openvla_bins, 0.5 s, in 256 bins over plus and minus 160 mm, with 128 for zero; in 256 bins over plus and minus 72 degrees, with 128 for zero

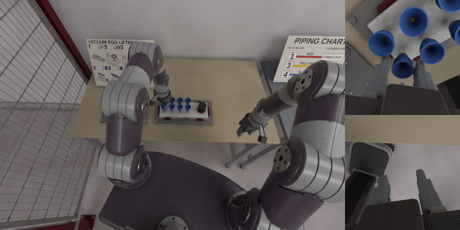R 348 84 780, 0 49 87, 98 -17 9, 44. L -53 -53 942, 0 50 87, 68 63 -37, 40. Base. Camera 893, 0 -49 -87

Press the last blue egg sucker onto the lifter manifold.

128 128 128 128 128 128 119 129 98 75 128 128 128 109 128 128 128
